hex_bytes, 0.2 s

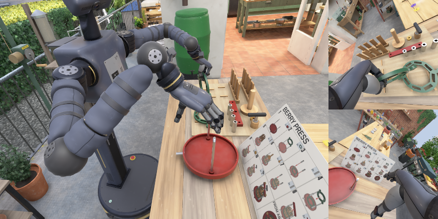R 60 359 414, 0 100 0, 96 0 -28, 96, tips 15 -12 123, 21 106 124, 4 106 125, -13 107 122, -28 104 102. L 174 534 991, -19 98 -6, -94 -20 -26, 0, tips 14 -44 122, 17 -52 126, 5 -49 123, -10 -43 56, -22 -42 51. Base. Camera 745, -6 59 80, 100 10 0

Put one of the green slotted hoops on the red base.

8008008008008008000008008008008008008008008008008008008008008008005F679A8697E37E97FBFFF800800800800800800800800800800800800800800800800800800
